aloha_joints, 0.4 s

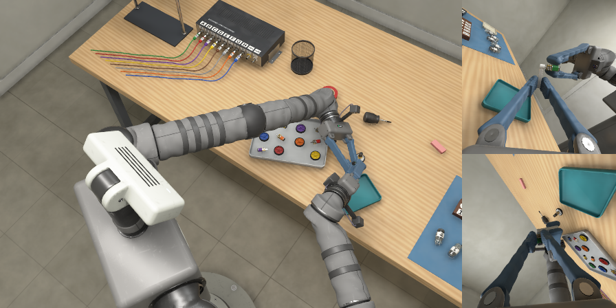R joints 69 36 -80 116 40 -66 13, 630 -6 165, 77 44 -46, -56 13 -82, 10. L joints 82 -8 144 32 -8 -142 140, 635 14 116, -20 -98 -3, -84 15 52, 6. Camera 92 -465 1393, 17 47 -86, 89 -45 -7
[1.429, -0.136, 2.514, 0.565, -0.141, -2.470, 2.435, 0.05, 1.203, 0.632, -1.389, 2.019, 0.692, -1.148, 0.231, 0.08]

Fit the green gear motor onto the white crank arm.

[1.434, -0.139, 2.518, 0.572, -0.138, -2.484, 2.421, 0.00, 1.167, 0.641, -1.390, 2.049, 0.583, -1.147, 0.238, 0.00]
